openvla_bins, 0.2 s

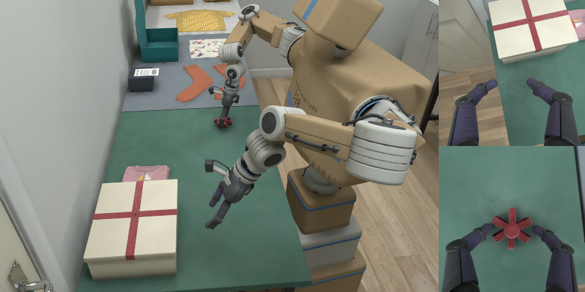R 17 -107 1591, -19 76 62, 23 -58 78, 73, tips 0 -44 146, 0 46 147. L -19 162 921, -49 67 56, 11 -59 80, 52, tips 0 34 146, 0 -34 146. Base. Camera 1694, -1 -80 -60

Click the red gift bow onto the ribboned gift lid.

128 128 128 128 128 128 138 128 128 128 128 126 128 128 128 128 128 128 128 106 128 128 128 128 128 128 128 128 128
